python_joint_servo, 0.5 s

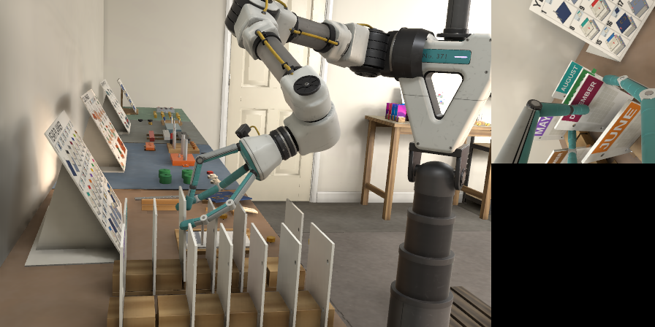R joints 105 27 -123 93 -136 88 121, 707 -278 968, 62 -61 -49, -34 35 -87, 89, tips 0 23 184, 57 31 202, -57 31 202. Torso joints 369. Base. Camera 1400 330 1222, -82 -54 -19, -56 82 6
arm.servo_j([1.826, 0.470, -2.151, 1.624, -2.381, 1.543, 2.111])
arm.gripper.move(0.089)
arm.move_thumb(0.000, 0.023, 0.184)
arm.move_index(0.057, 0.031, 0.202)
arm.move_middle(-0.057, 0.031, 0.202)
torso.move(0.369)
base.move(0.000, 0.000, 0.000)

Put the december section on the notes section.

arm.servo_j([2.054, 0.574, -2.066, 1.684, -2.185, 1.574, 1.883])
arm.gripper.move(0.074)
arm.move_index(0.048, 0.030, 0.203)
arm.move_middle(-0.047, 0.029, 0.203)
